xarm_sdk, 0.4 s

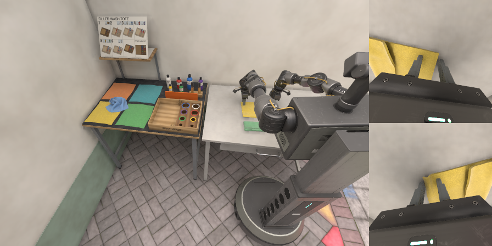R 641 -33 795, -6 13 -99, -99 12 7, 30. L 668 188 795, -9 -11 -99, 99 -13 -7, 39. Base. Camera -506 628 1855, 67 5 -74, 1 -100 -6
right.set_servo_cartesian([641.1, -32.7, 795.4, 175.8, 7.2, -97.3])
right.set_gripper_position(233)
left.set_servo_cartesian([668.0, 188.4, 795.2, -175.7, 6.7, 83.2])
left.set_gripper_position(305)
base.move(0.0, 0.0, 0.0)

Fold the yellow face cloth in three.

right.set_servo_cartesian([634.0, -31.9, 794.4, 175.7, 7.2, -97.3])
right.set_gripper_position(129)
left.set_servo_cartesian([660.5, 189.6, 794.0, -175.7, 6.7, 83.3])
left.set_gripper_position(134)
